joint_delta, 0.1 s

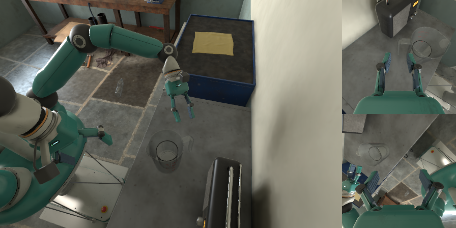R joints -37 21 80 -20 74 90, 476 -11 261, 28 13 -95, -73 -61 -30, 96. L joints 13 37 66 37 60 -86, 665 228 161, 45 -67 -59, -81 -58 5, 41. Torso joints 512. Camera 722 -133 662, -17 57 -80, 96 26 -2

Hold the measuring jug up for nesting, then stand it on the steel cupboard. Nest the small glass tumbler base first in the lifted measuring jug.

L510484477490541515540
